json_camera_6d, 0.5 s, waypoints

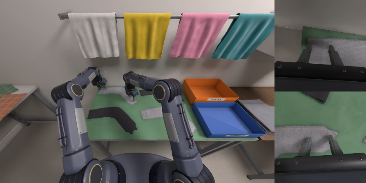R -41 55 780, 5 67 74, 67 53 -52, 44. L -328 -35 870, -2 51 86, 100 -5 5, 44. Base. Head 0 45. Camera 622, 0 -70 -71
{"right": {"position": [-0.041, 0.055, 0.780], "rotation": [0.741, -0.524, 0.421, 0.670, 0.528, -0.522], "gripper": 0.044}, "left": {"position": [-0.328, -0.035, 0.870], "rotation": [-0.064, -0.861, 0.504, 0.998, -0.045, 0.049], "gripper": 0.044}, "base": [0.000, 0.000, 0.000], "head": [0.001, 0.786]}

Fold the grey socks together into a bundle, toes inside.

{"right": {"position": [-0.040, 0.055, 0.781], "rotation": [0.744, -0.521, 0.419, 0.666, 0.529, -0.526], "gripper": 0.044}, "left": {"position": [-0.328, -0.037, 0.871], "rotation": [-0.064, -0.865, 0.497, 0.998, -0.046, 0.049], "gripper": 0.044}, "base": [0.000, 0.000, 0.000], "head": [0.002, 0.786]}
